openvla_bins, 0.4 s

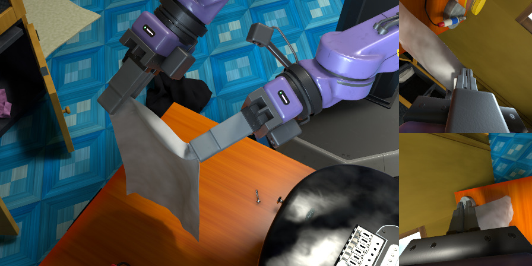R -113 -41 678, -65 73 21, 33 1 94, 5. L 4 18 640, -86 50 -6, 0 -12 -99, 2. Camera 1480, 2 -59 -80

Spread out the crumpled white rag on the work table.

128 128 128 128 128 128 0 128 128 128 128 128 128 0
